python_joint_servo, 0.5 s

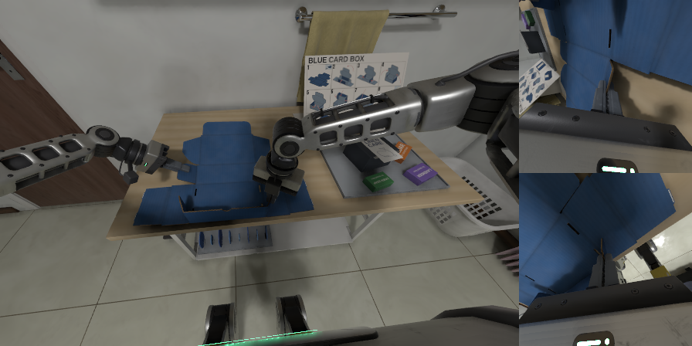R joints 94 30 -112 110 86 -64 -72, 385 -68 57, 1 11 -99, -46 -88 -10, 2. L joints 70 51 -89 76 129 -53 -5, 521 194 55, 12 -71 -69, 19 70 -69, 2. Torso joints 362. Base. Head -6 49. Camera 118 -8 473, 66 -6 -75, -10 -100 0
right.servo_j([1.634, 0.515, -1.958, 1.917, 1.507, -1.111, -1.257])
right.gripper.move(0.002)
left.servo_j([1.218, 0.896, -1.547, 1.320, 2.246, -0.925, -0.095])
left.gripper.move(0.002)
torso.move(0.362)
base.move(0.000, 0.000, 0.000)
head.move(-0.099, 0.852)

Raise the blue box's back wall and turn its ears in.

right.servo_j([1.669, 0.460, -1.970, 1.951, 1.455, -1.162, -1.150])
right.gripper.move(0.022)
left.servo_j([1.413, 1.039, -1.866, 1.775, 1.560, -0.434, 0.484])
left.gripper.move(0.000)
